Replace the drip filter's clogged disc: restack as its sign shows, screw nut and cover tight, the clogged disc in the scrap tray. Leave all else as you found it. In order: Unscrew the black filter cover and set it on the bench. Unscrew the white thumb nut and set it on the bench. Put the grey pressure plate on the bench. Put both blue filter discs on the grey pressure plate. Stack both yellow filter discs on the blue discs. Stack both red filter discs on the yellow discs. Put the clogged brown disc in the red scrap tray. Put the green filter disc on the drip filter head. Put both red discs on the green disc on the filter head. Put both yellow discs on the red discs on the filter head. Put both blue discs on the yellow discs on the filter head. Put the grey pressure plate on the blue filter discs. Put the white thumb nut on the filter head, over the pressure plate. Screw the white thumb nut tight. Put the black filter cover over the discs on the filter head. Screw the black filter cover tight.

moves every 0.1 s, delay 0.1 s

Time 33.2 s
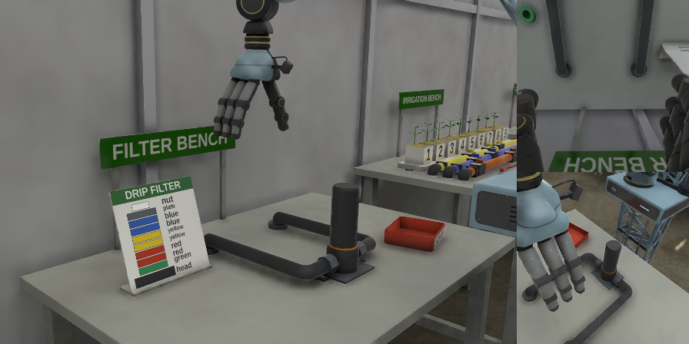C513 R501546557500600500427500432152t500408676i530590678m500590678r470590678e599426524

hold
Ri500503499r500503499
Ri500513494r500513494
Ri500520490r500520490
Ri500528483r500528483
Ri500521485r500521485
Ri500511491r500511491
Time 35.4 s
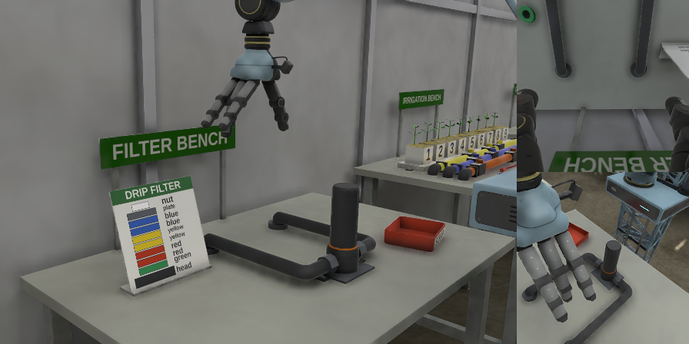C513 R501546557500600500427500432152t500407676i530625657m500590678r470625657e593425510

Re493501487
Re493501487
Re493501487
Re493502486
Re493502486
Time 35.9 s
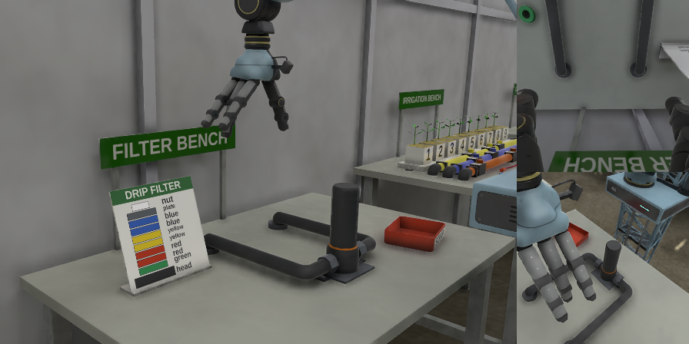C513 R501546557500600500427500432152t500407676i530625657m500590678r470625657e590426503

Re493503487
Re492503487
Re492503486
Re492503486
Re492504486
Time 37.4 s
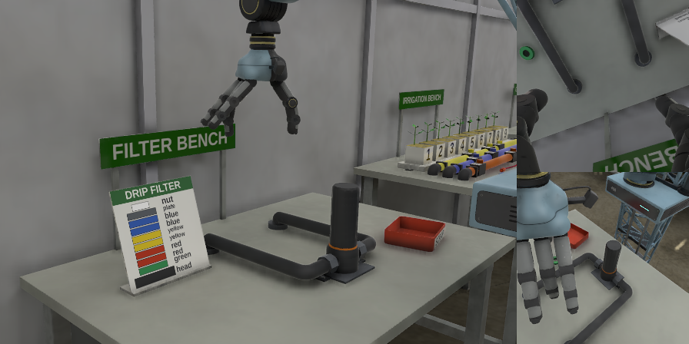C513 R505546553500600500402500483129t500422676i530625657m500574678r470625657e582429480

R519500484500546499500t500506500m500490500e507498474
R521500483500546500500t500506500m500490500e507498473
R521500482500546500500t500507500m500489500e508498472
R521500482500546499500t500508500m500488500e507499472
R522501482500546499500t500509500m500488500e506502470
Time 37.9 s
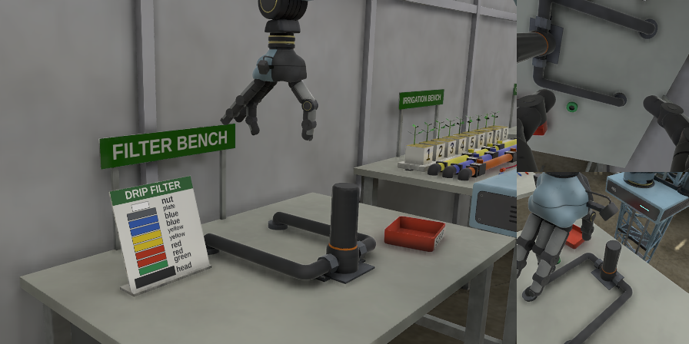C513 R516546544500600500423500564103t500431676i530625657m500558678r470625657e586428465

R522501481500546499500t500509500m500489500e506503468
R522500480500546500500t500509500m500495500e506505467
R522500481499546500500t500509500m500496500e505508465
R523501480499547499500t500509500
R523501480500548499500t500509500
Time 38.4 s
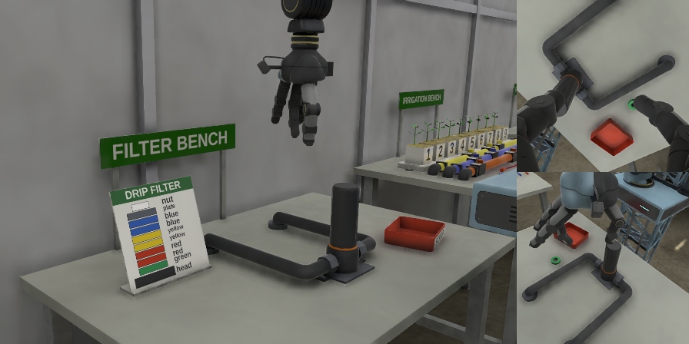C513 R529546533500600500509500600080t500444676i530625657m500548678r470625657e590431447

R523501480500549499500t500499500m500497500e500518458
R524501480500550499500t500508499i500497503m500482497r500497503e497523456
R523502480499550499500t500502499i500500499m500499500r500500499e496527457
R522502481499550499500t500504500m500504501e495530458
R521502483500549499500t500502500e494533461
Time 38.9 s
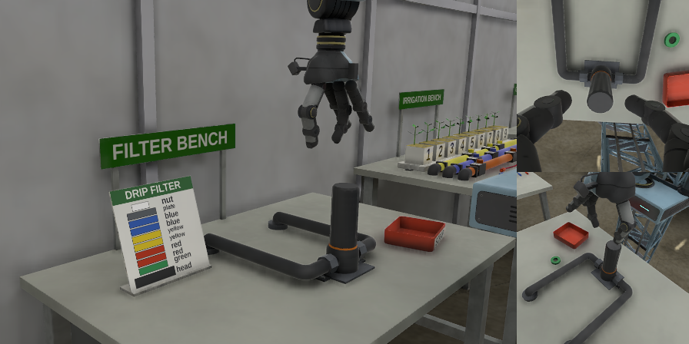C513 R540546523499600500581501559070t500449676i530622660m500542678r470622660e589443424

R520503484500548499500i500503497m500504500r500503497e493534463
R518503486500547499500i500503497r500503497e491536468
R515503488499546499500i500503497r500503497e488536473
R510504492499539499500
R505504496500526499500i500503497r500503497
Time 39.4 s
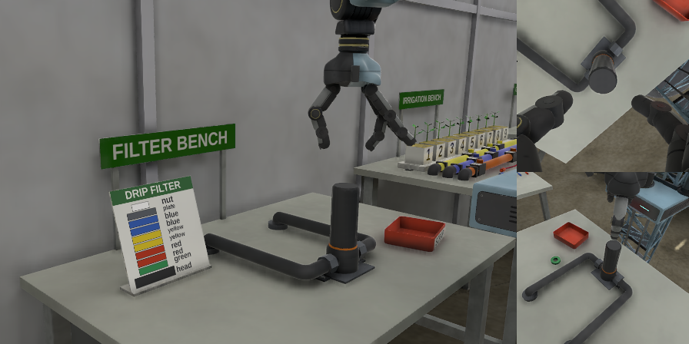C513 R549548516500600500598500478072t500451676i530619662m500546678r470619662e585462407

R502502499500514500500i500503497r500503497
Ri500503497r500503497
R501500501499501500500i500503497r500504497
Ri500505496
hold
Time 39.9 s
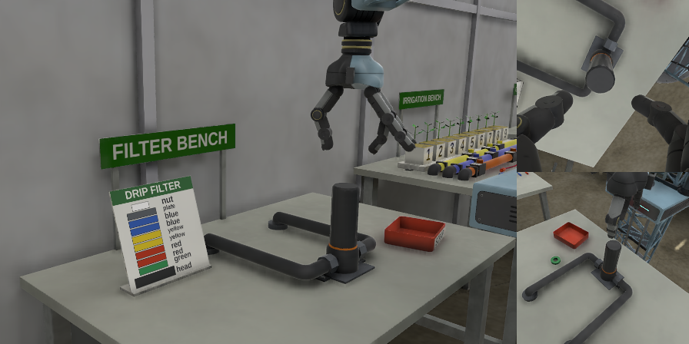C513 R549548516500600500594500466072t500451676i530617663m500546678r470619662e584464406

R499503499i500506495r500505496
R498508499i500505496r500505496
R498517500500501499500i500504496
R498526500
R498533499500501500500r500502498
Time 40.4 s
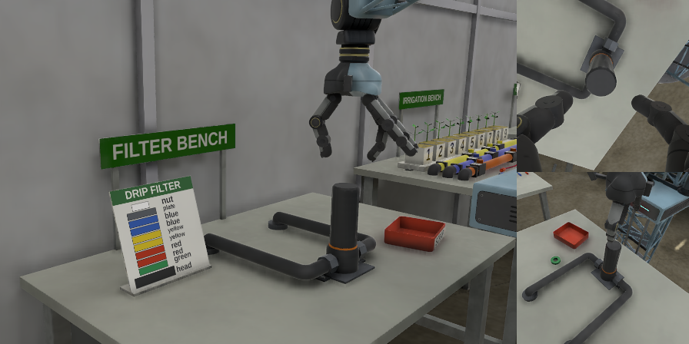C513 R548557515501600500594499465072t500451676i530624658m500546678r470623659e581467406

R499535499e488516499
R500536500
R500535500
R500529500r500503497
R500520500
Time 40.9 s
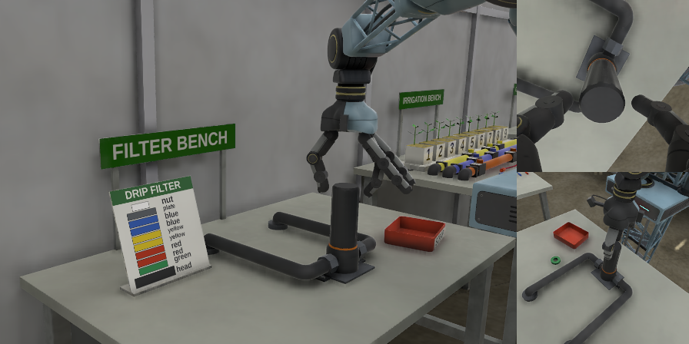C513 R548574515501600500594499465072t500451676i530624657m500546678r470623659e575474407

R500512500
hold
hold
hold
hold
R500499499t500502500m500498500r500502498
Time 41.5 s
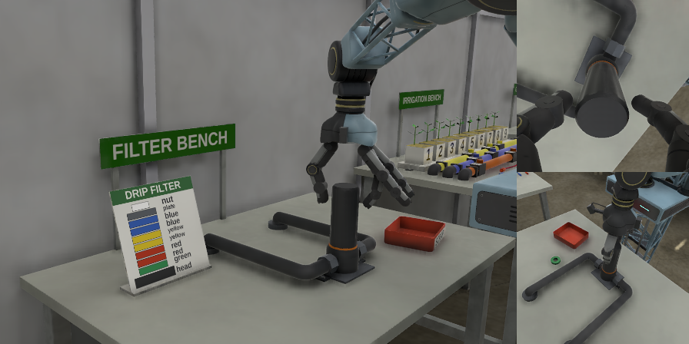C513 R548577515500600500594500465072t500451676i530624657m500546678r470622659e574475407

Rt500505500m500495500
Rt500509500m500492500
R500500500t500511500m500490500
Rt500512500m500489500
Rt500507499i500498502m500489498r500502498
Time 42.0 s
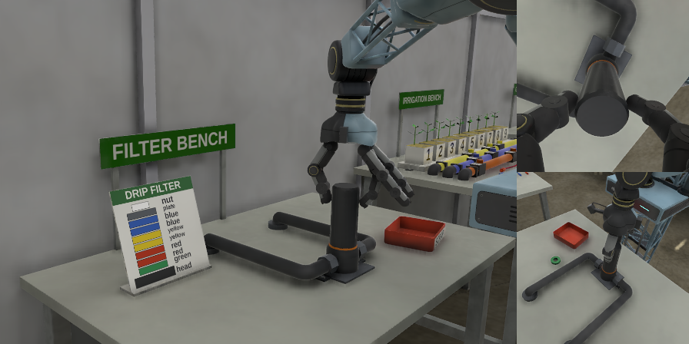C513 R548577515500600500594500465053t500460676i530624657m500537678r470621660e574475407

Rt500517495i500494505m500475492r500499501
Rt500528491i500493506m500459483r500496503
Rt500531489i500492506m500455481r500493505
R500499500500498500500t500533489i500492506m500454480r500492506e500502498
R500499500500488500500i500492506r500492506e502497500
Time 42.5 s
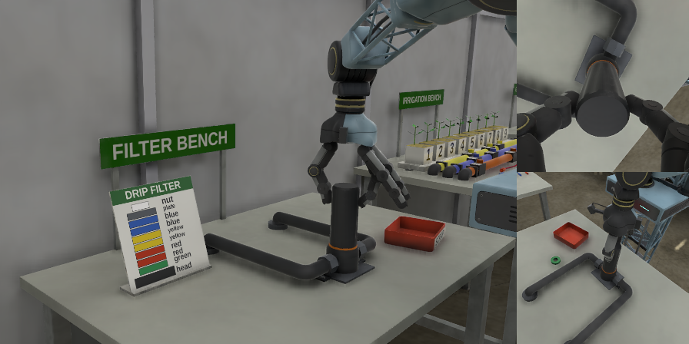C513 R548577515500600500594500465050t500462675i530615664m500535677r470614666e574476407

R500499500500476500500i500492505r500492505
R501499500500465500500t500532489i500492505r500493505e507480507
R501499500500458500500i500492505r500494503
R500499500500455500500i500492505r500495503e509475511
R500499501500455501500i500492504r500499501
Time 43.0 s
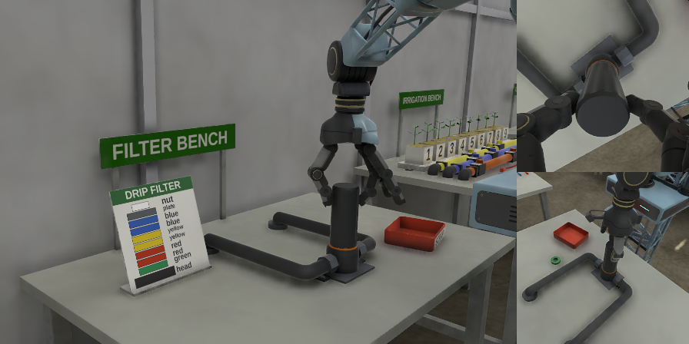C513 R548577515500600500593500536050t500462675i530602673m500535677r470603673e577466411

R500499500500455500500i500494503r500497502e510475513
R500499501500455500500i500495502m500453480r500499500
R500498501500456500500i500496502r500502498e511475516
R500498501500456501500r500501499
R499499500500455500500r500497501e512474519
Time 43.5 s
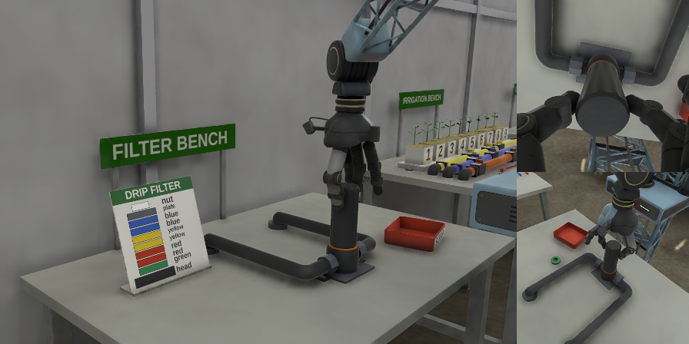C513 R548577515500600500544500590050t500462675i530595676m500535677r470604672e583452420

R499498500500454500500e511474521
R499498500500453500500r500495502
R499499500499453501500r500495502e514473526
R499498500499452500500
R499498500500451500500e515474529
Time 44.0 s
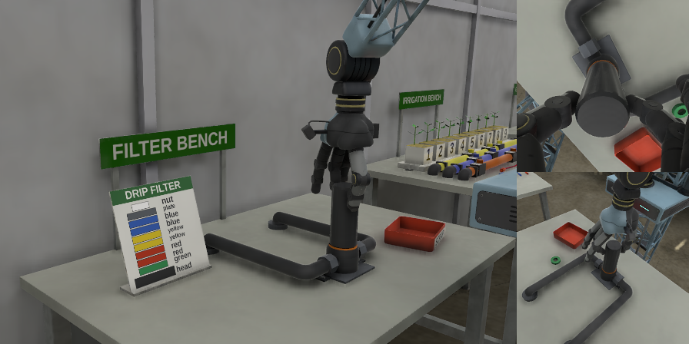C513 R548577515501600500450500587050t500462675i530595676m500535677r470596675e590438433

R499498500500450500500
R499498500500450500500e514476531
R499498499499450500500
R499498499499449500500e513481531
R499498499500448500500
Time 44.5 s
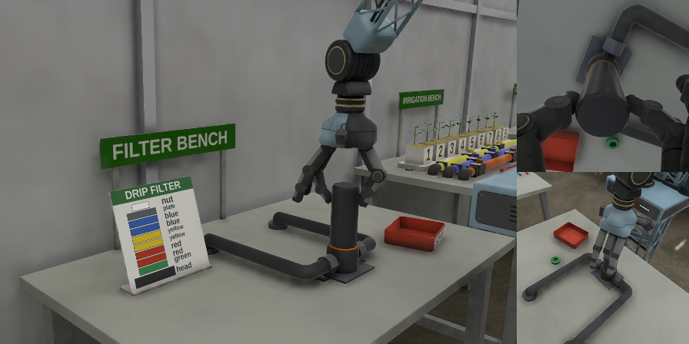C513 R548576515500600500402500520049t500462675i530595676m500535677r470596676e597425450

R499498499500448500500
R499498499500448500500e512487529
R499498499500448500500
R499498499500449500500e509491524
R500498499500450499500
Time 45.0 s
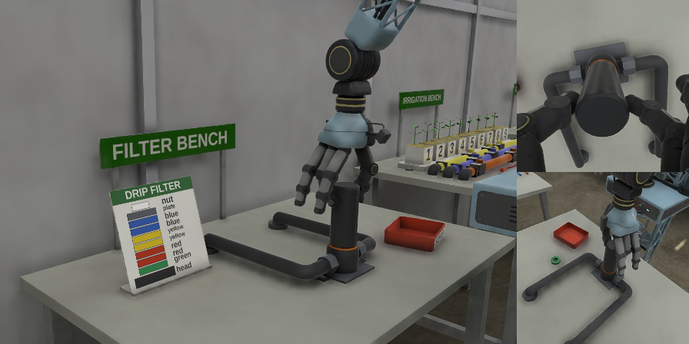C513 R548576515500600500435500424049t500462675i530595677m500535677r470596676e603418465

R500498499500450499500
R500498499500450500500e508494520
R500498499500451500500
R500498499500451500500
R500498500500452500500e507497515
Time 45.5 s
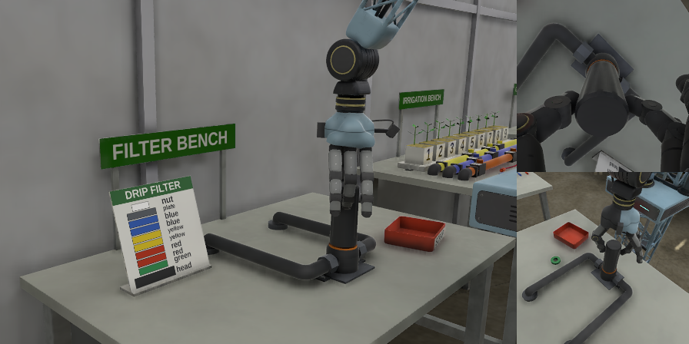C513 R548576515500600500513500401049t500462675i530595677m500535677r470596676e607415476

R500498500500452500500
R500498500501454500500
R500498500501467500500
R500498500500482500500
R500498500500489500500
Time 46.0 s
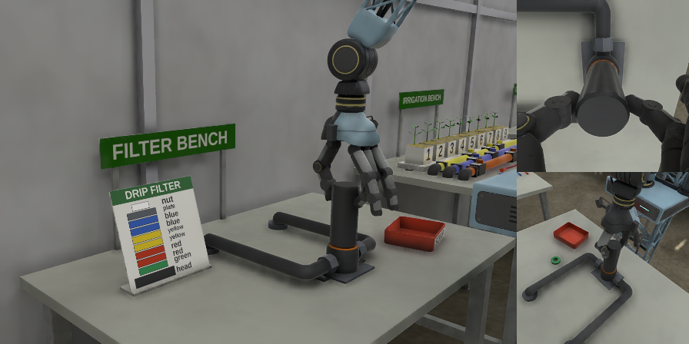C513 R548576515500600500572500431049t500462675i530595677m500535677r470596676e609414482

R500498500500491500500
R500498500501492500500
R500498500500492500500e504498507
R500498500500491501500e506497515
R500499500500491501500e507497518
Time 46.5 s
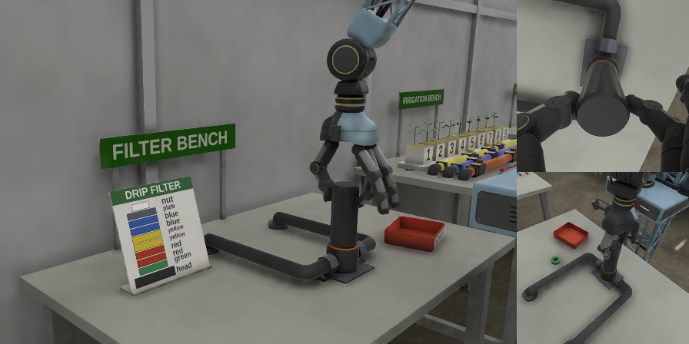C513 R548576515500600500583500445050t500462675i530595677m500535677r470596676e610414486

R500498500500491500500e507498518
R500498500500491500500e507499518
R500499500500492500500e507499518
R500498500500492501500e507499518
R500498500500491501500e507499517
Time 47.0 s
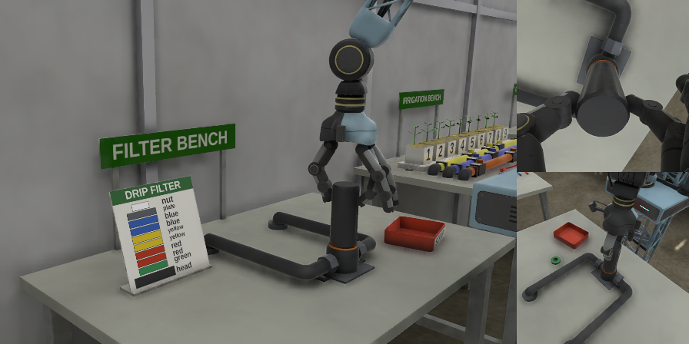C513 R548576514501600500591499459049t500462675i530595677m500535677r470596676e613413495

R500498500500491500500e507500517
R500498500500491500500e507500518
R500499501500491501500e507500518
R500499501500491501500e506500518
R500498500500491500500e507501518
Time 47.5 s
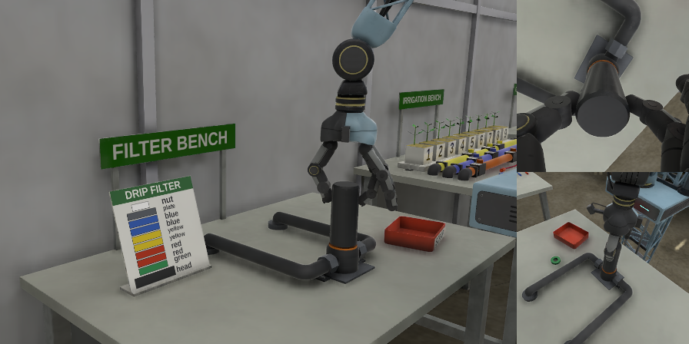C513 R548576514500600500597500475050t500462675i530595677m500535677r470596676e616414505

R500498500500491500500e506501517
hold
hold
hold
R500498501500499501500t500517496m500475493
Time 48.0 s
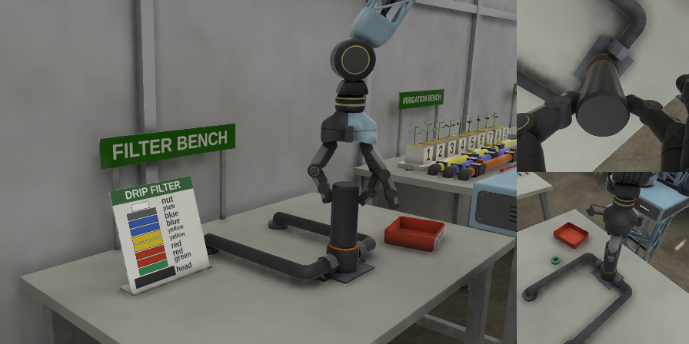C513 R548576514501600500599499483050t500462675i530595677m500535677r470596676e617414509

Rt500501500m500499500
Rt500499500m500500501e503500504
R500499500500501500500m500500499
Rt500499500m500499500
R501500500500502500500m500499499
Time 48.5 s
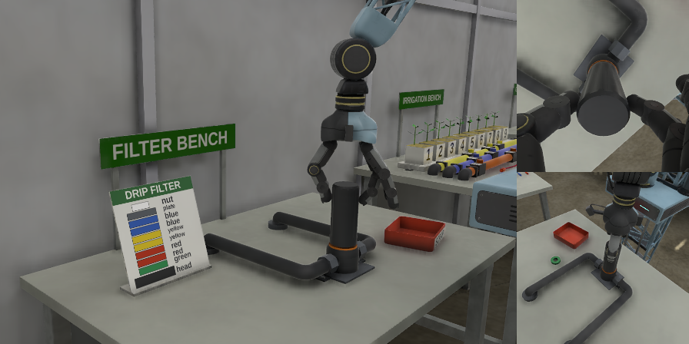C513 R548576514500600500599500483055t500460676i530595677m500538678r470596676e617414510

R501500500500512500500t500495500i500502499m500503500r500502499e502500502
R500500500500524500500t500493500i500516492m500506500r500514492
R500500500500536500500i500522487r500517491
R500500499500543501500t500497500i500520487m500503500r500516490
R500500499500545501500i500514489r500514490
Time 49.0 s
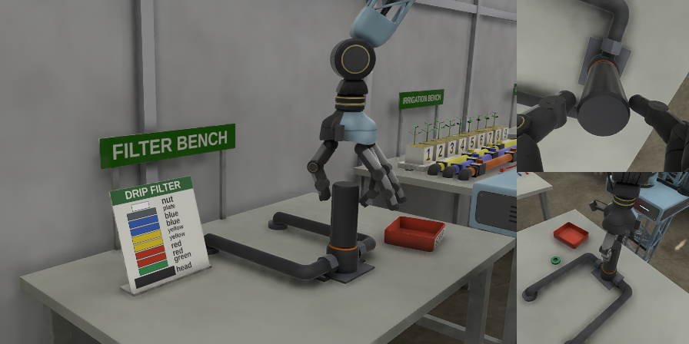C513 R548576514500600500573500432066t500454676i530616664m500543678r470613666e617414508

R500499500500546500500i500509492r500512491
R499499500500546500500i500506495
R500500500500546500500i500504497r500505496
R500500500500546500500
R500500500499546500500
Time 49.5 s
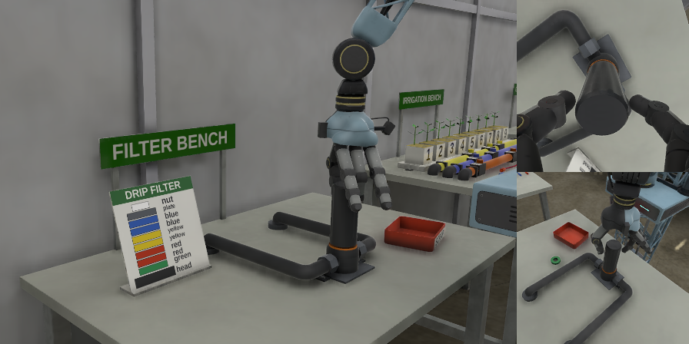C513 R548576514500600500496500400066t500454676i530625657m500543678r470624657e616413503

R500500500500546500500
R500500500500546500500
R499500500500546500500
R500500500500546500500
R500500500500546500500
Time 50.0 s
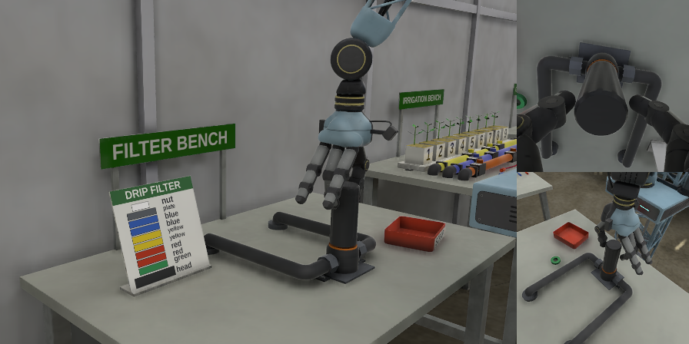C513 R548576514500600500421500439066t500454676i530625657m500543678r470624657e614413498

R500499500500546500500e498500488
R500499501500546500500
R500500500500545500500
R501500501500545500500
R501500500500546500500
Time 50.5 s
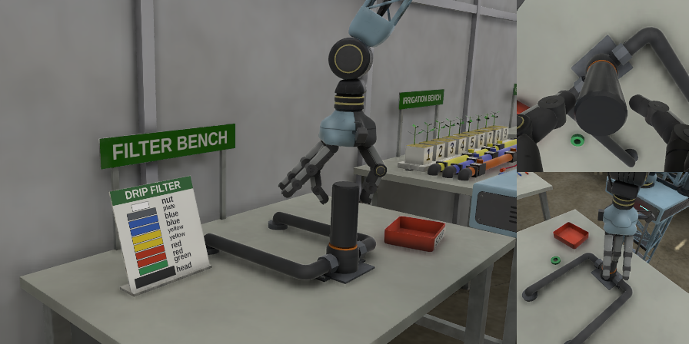C513 R548576515501600500402501520066t500454676i530625657m500543678r470624657e613413493

R500500500500546500500
R500500500500546500500
R500500501500546500500
R501500500500546500500e497500487
R501500500500546500500
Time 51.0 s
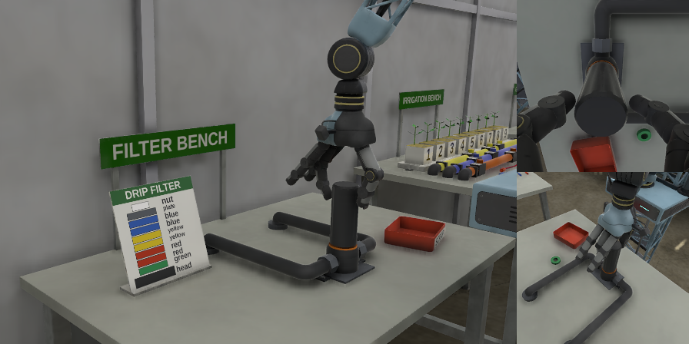C513 R548576515500600499452501588066t500454676i530625657m500543678r470624657e611414488

R500500500501546500500
R500500500501546500500
R500500500500546500500
R501500500500546500500
R501500500500546500500
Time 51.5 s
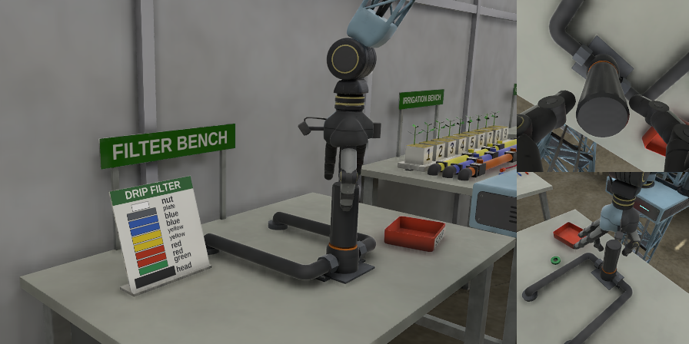C513 R548576515500600500528500596066t500454676i530625657m500543678r470624657e610414482

R501500499500547500500
R500500500500547500500
R500500500500548500500e494503482
R500500500500548500500
R500500499501548500500
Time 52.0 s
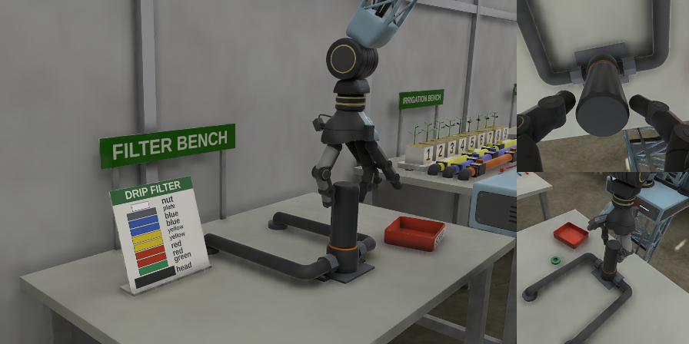C513 R548576515500600500592500538066t500454676i530625657m500543678r470624657e607416474

R500500500500549500500
R500500500500545500500e493506478
R500500500500537500500
R500500499500526500500
R501500500500512500500
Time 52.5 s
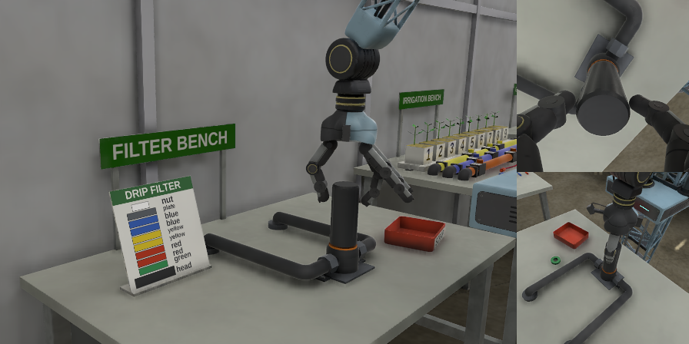C513 R548576514500600500593500463066t500454676i530625657m500543678r470624657e604418465

R501500501
R500500500500500500500
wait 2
Rt500503500m500497500
R500500501500501500500t500506500m500494500
R500500501500500500500t500510500m500495500
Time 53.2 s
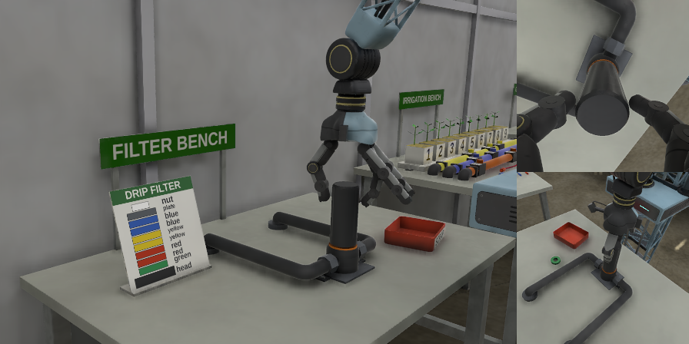C513 R548576515500600500593500462059t500457676i530625657m500540678r470624657e604419464

R500500500t500505500m500495500
Rt500505500m500495500
R500500500500498500500t500501500m500499500
R500500500500488500500t500512497i500498502m500482496r500498501
R500500500500475500500t500524493i500495505m500465488r500495504
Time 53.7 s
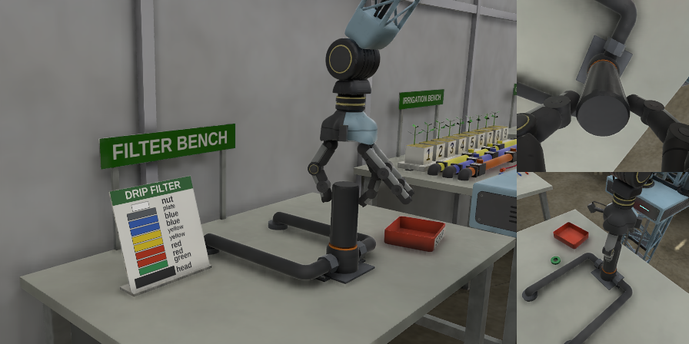C513 R548576515500600500597500475051t500462676i530624658m500536678r470623659e604418465

R501500500500463500500t500531489i500491508m500455481r500493506
R500499501500454500500t500528491i500492507m500460484r500492506
R500499501500451500500t500527492i500492506m500461486r500492506
R500499501500451500500t500525493i500492506m500463487r500492506
R500499501500452500500m500464487r500492505
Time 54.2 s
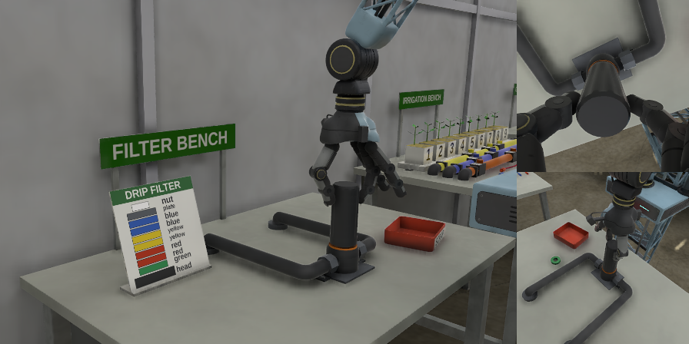C513 R548576515500600500587500549049t500463675i530610669m500536678r470613666e607416475

R500499501500452500500t500524493i500498501m500465488r500492505
R500499501500452500500r500492505
R499499501500453501500t500523494m500466489r500492505e504497511
R499499501500454501500i500497502r500492504
R499499501500454500500i500495503r500495502
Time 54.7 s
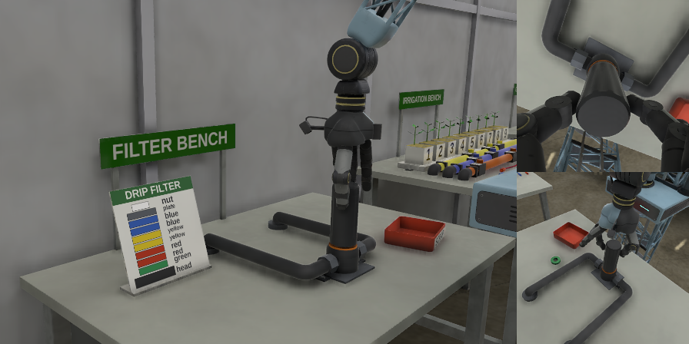C513 R548576515500600500517500599050t500463675i530607670m500536678r470600674e609414482

R499499501500454500500r500497501
R498499501500454500500t500522494i500498501m500467489r500496501
R498499500500454500500i500498501m500468489
R498499500500454500500
R498499500500454500500
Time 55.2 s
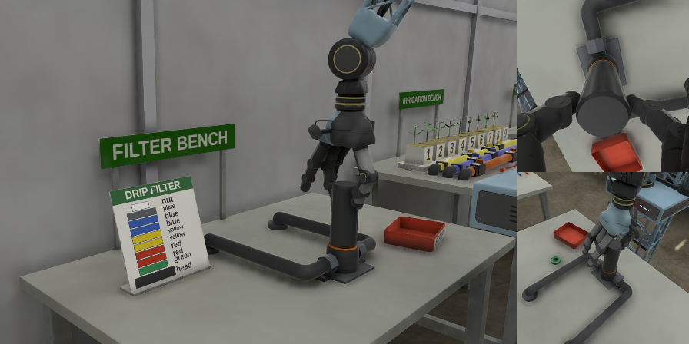C513 R548576515501600500436500577050t500462675i530602673m500536678r470594676e611413488

R498499500500454500500i500498501m500469490
R498499500500454500500
R498499500500454500500
R498499499500454500500
R498499499500454500500t500522494i500498501
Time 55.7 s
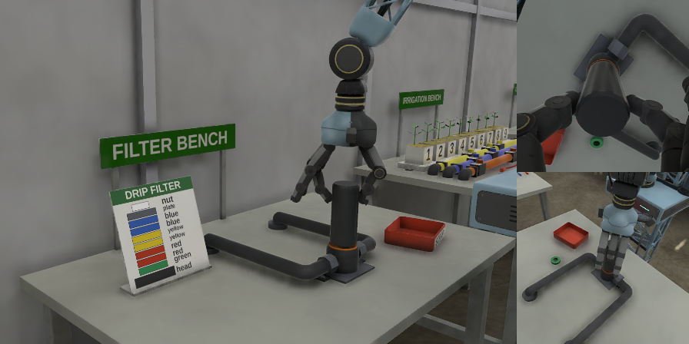C513 R548576515501600501400501492050t500462676i530601674m500535678r470594676e613413493

R499499499499454500500e503500506
R499499499499454500500
R499499499500454500500
R499499499500454500500t500521494i500499500m500470490
R499499499500454500500
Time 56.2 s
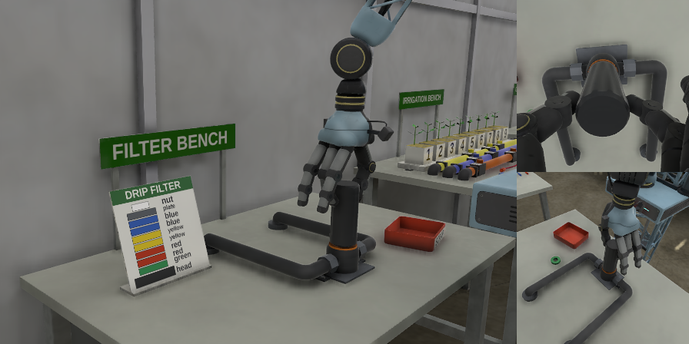C513 R548576515500600500441500419050t500462676i530598675m500535678r470594676e614413498

R500499499500454500500i500498500
R500499499500454500500i500497501
R500499499500454500500
R500499499500453500500
R500499499500453500500
